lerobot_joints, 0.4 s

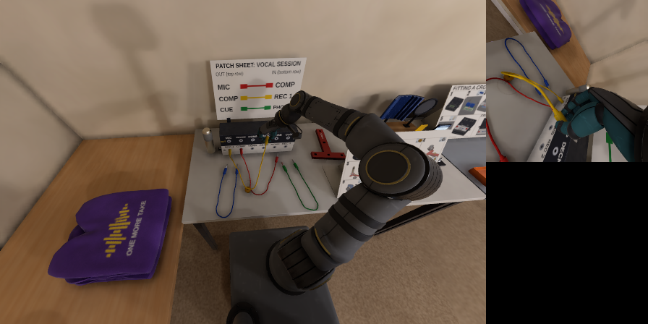R joints 67 32 73 98 -2 53 -86, 499 8 219, 22 -14 -97, 18 98 -9, 9, tips 14 30 104, 17 53 105, 4 51 105. Torso joints 575. Base. Head -5 52. Camera 14 152 701, 61 -5 -79, -9 -100 0
{"j1.pos": 67.0, "j2.pos": 32.3, "j3.pos": 72.9, "j4.pos": 98.4, "j5.pos": -1.7, "j6.pos": 52.9, "j7.pos": -86.0, "grip.pos": 12, "thumb_x.pos": 14.2, "thumb_y.pos": 30.2, "thumb_z.pos": 103.7, "index_x.pos": 16.9, "index_y.pos": 52.8, "index_z.pos": 105.2, "middle_x.pos": 3.5, "middle_y.pos": 51.3, "middle_z.pos": 104.9, "t1.pos": 575.4, "forward.pos": 0.0, "left.pos": 0.0, "turn_left.pos": 0.0, "pan.pos": -4.9, "tilt.pos": 52.1}

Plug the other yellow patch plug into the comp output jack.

{"j1.pos": 42.6, "j2.pos": 48.2, "j3.pos": 58.5, "j4.pos": 84.1, "j5.pos": -13.0, "j6.pos": 56.3, "j7.pos": -86.5, "grip.pos": 0, "thumb_x.pos": 14.2, "thumb_y.pos": 43.3, "thumb_z.pos": 98.7, "index_x.pos": 17.2, "index_y.pos": 44.3, "index_z.pos": 102.9, "middle_x.pos": 3.8, "middle_y.pos": 45.8, "middle_z.pos": 102.8, "t1.pos": 575.4, "forward.pos": 0.0, "left.pos": 0.0, "turn_left.pos": 0.0, "pan.pos": -4.9, "tilt.pos": 52.1}
